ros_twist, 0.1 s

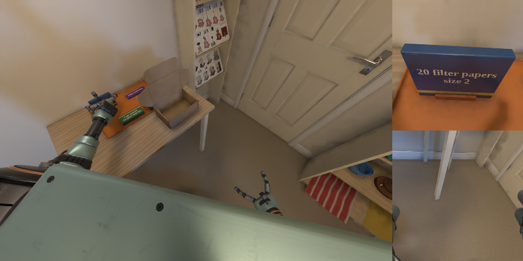R 297 -222 0, 78 37 -50, 56 -77 31, 126, tips 0 -75 146, 12 74 147, -12 74 147. L 564 702 93, 52 74 -44, 82 -57 0, 126, tips 0 87 138, 12 -86 140, -12 -86 140. Base. Head 12 58. Camera 119 16 685, 52 11 -85, 21 -98 0

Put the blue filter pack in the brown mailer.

right_twist: {linear: {x: 0.004, y: -0.002, z: 0.002}, angular: {x: 0.00, y: 0.00, z: 0.00}}
right_gripper: {position: 0.126}
right_thumb: {thumb_x: 0.000, thumb_y: 0.000, thumb_z: 0.000}
right_index: {index_x: 0.000, index_y: 0.000, index_z: 0.000}
right_middle: {middle_x: 0.000, middle_y: 0.000, middle_z: 0.000}
left_twist: {linear: {x: 0.037, y: 0.053, z: -0.073}, angular: {x: 0.00, y: 0.00, z: 0.00}}
left_gripper: {position: 0.126}
left_thumb: {thumb_x: 0.000, thumb_y: 0.000, thumb_z: 0.000}
left_index: {index_x: 0.000, index_y: 0.000, index_z: 0.000}
left_middle: {middle_x: 0.000, middle_y: 0.000, middle_z: 0.000}
cmd_vel: {linear: {x: 0.000, y: 0.000}, angular: {z: 0.00}}
head: {pan: 0.00, tilt: 0.00}
